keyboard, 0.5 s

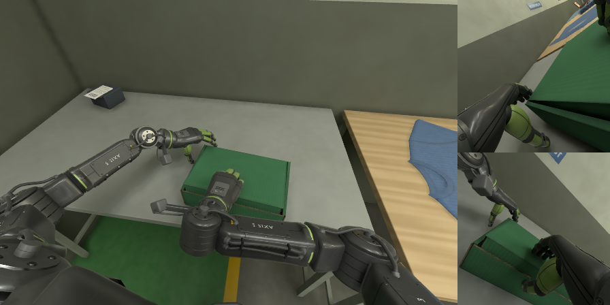R -16 488 315, 10 93 36, 27 -37 89, 61, tips 15 10 124, 21 85 125, 3 87 126, -13 84 121, -28 87 110. L -95 536 521, 32 92 21, -79 38 -48, 90, tips 15 6 124, 21 -99 125, 4 -99 126, -12 -100 122, -27 -96 106. Base. Head 21 46. Camera 597, 0 72 70, 100 0 0

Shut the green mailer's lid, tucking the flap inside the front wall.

R> a2 f17 s5 k4 q1 j2 x3 middle 1 -2 0 L> x1
